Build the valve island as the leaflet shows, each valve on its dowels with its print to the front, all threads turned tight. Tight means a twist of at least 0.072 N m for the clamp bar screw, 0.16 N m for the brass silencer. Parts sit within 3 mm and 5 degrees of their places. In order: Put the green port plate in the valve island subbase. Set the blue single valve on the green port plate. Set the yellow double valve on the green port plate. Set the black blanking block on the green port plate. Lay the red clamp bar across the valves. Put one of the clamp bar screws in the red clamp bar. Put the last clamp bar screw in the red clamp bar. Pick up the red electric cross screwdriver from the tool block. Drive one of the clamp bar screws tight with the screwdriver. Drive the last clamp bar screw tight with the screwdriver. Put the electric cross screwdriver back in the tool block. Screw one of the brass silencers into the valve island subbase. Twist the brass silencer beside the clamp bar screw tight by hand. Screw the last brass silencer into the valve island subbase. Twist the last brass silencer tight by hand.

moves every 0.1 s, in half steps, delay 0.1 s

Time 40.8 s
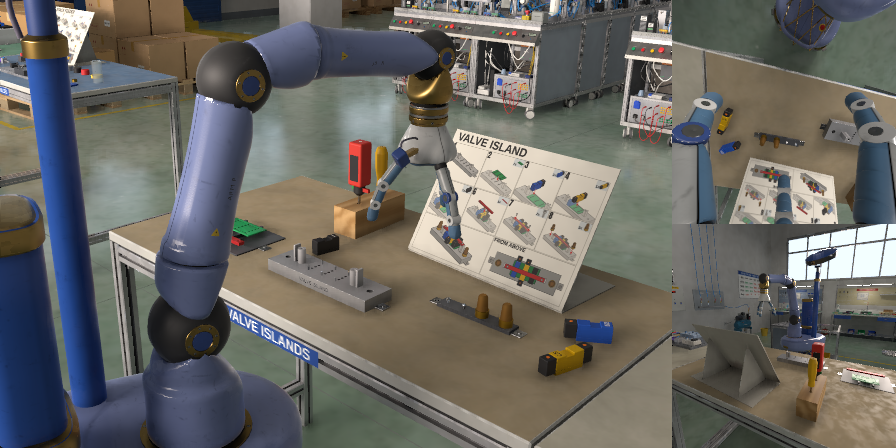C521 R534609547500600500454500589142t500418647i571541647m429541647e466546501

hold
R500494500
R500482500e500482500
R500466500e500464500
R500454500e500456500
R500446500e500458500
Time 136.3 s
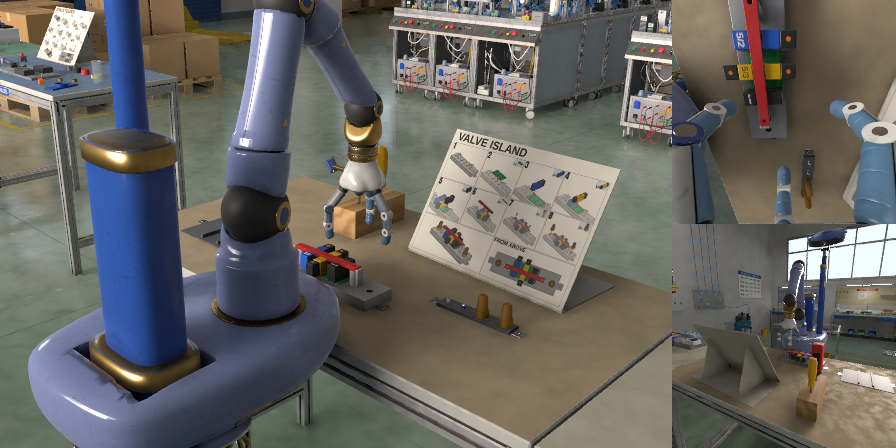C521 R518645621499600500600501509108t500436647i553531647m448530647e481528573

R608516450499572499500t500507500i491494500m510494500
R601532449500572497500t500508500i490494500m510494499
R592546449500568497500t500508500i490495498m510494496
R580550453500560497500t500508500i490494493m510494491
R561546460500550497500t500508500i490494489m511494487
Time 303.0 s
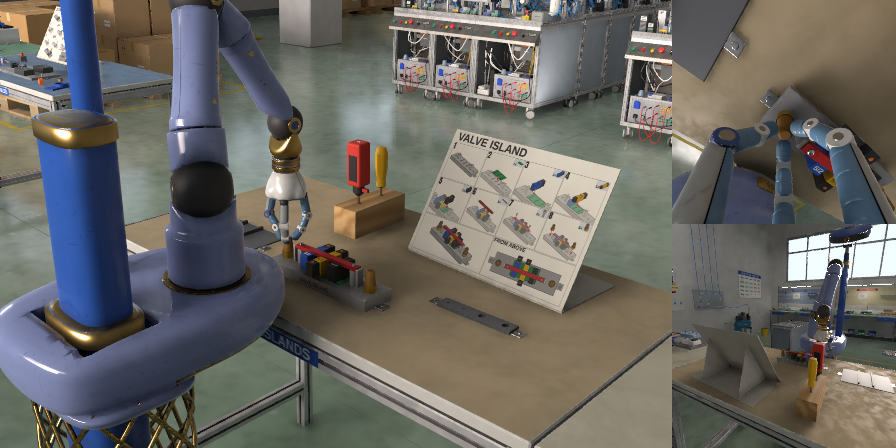C521 R473659650500600500592500461016t500485646i514509646m486508646e438532614

R500500500500392500500m502500499
R500500500500392500500
R500500500500394500500
R500500500500394500500
R500500500500394500500i501500500
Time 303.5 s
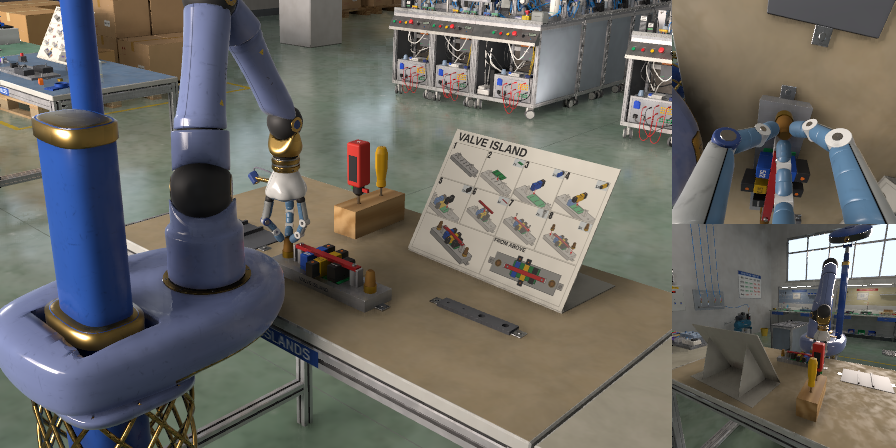C521 R473659650500600500581500559015t500485645i513508646m486508646e444530611

R501498501500392500500m503500499
R501498501500392500500
R500500500500394500500
R500500500500394500500e510500496
R500500500500394500500m501500500
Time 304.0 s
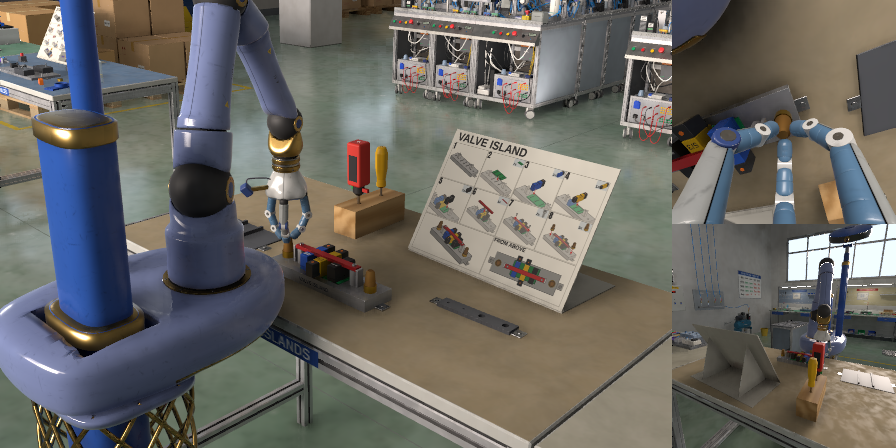C521 R473659650500600500491500600015t500485646i514508646m488508645e449530609

R500500500500392500500t500500499
R500500500500392500500
R500500500500392500500m499500500
R500500500500392500500
R501500499500394500500
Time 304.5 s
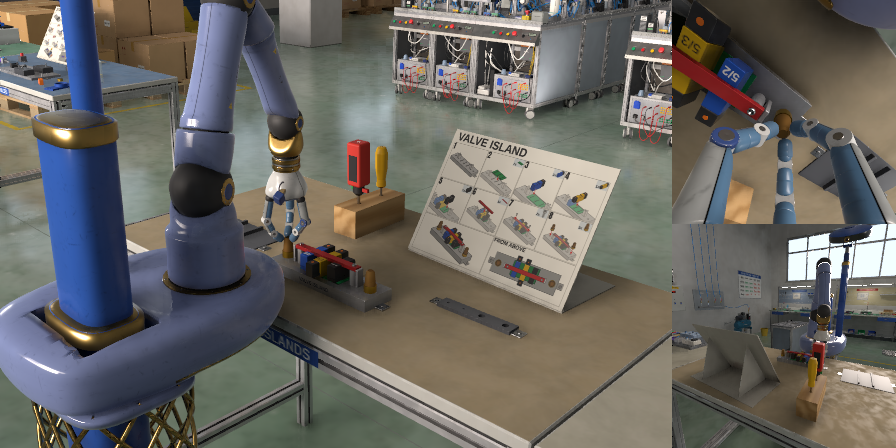C521 R473659650499600500410499543015t500485645i514508646m488508645e453530607

R500500500500392500500
R500498500501392499500
R500502500501398499500
R501508499500406500500t500499501m499500501
R501508499500436500500i501501500m498501501
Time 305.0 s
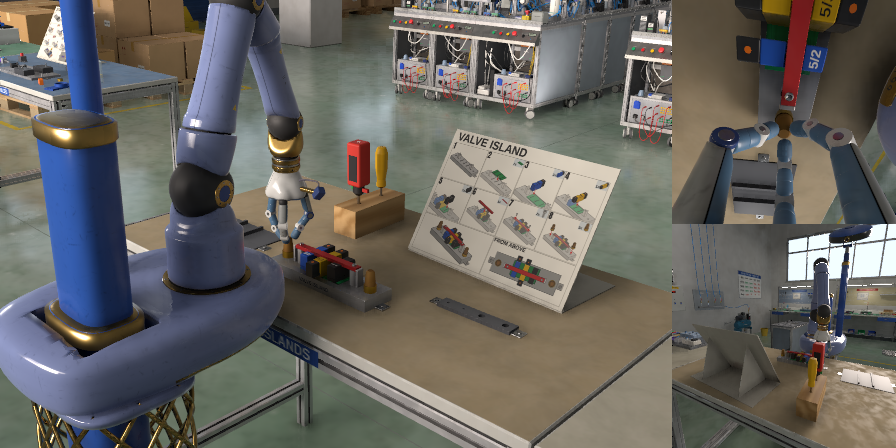C521 R473660650499600500415500448016t500484645i514508646m487508645e457530606

R500504500500474500500t500498501
hold
hold
R500500500t500499501i501500501m500500501
Rt500503501i497498501m503498501
hold
